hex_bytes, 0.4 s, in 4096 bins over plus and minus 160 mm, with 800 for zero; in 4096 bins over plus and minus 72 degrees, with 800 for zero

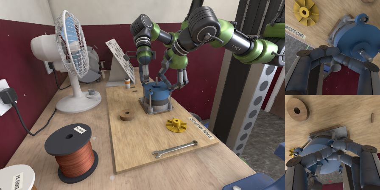R 4 211 550, 1 100 -3, -10 3 99, 0, tips 0 -9 126, 12 10 131, -12 -8 125. L 104 212 484, -7 100 6, -74 -9 67, 0, tips 0 10 126, 12 4 127, -12 -7 131. Base. Camera 322, -2 44 90, 100 3 0

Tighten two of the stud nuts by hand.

8057FA8008027FC819FFF8006DD8FD8009388D980089C87F7FD80C8048067F3826FFF80089985A8007B282B80075285D800800800
